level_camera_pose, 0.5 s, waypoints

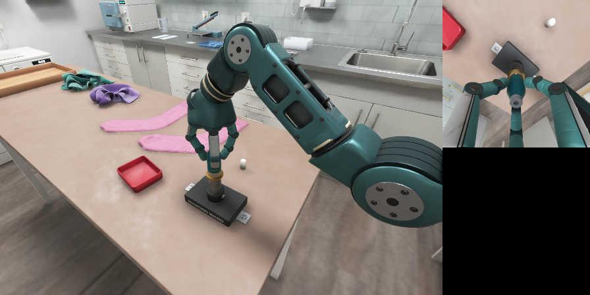R -21 305 374, 0 100 0, 91 0 -42, 30, tips 0 -24 153, 21 12 153, -19 11 153. Base. Camera 460, -1 60 80, 100 2 0
R495576343500600500591500458030t500500500i500500500m500500500 B500500500

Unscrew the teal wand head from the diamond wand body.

R495576344501600500591499540011t500518492i479488489m520489489
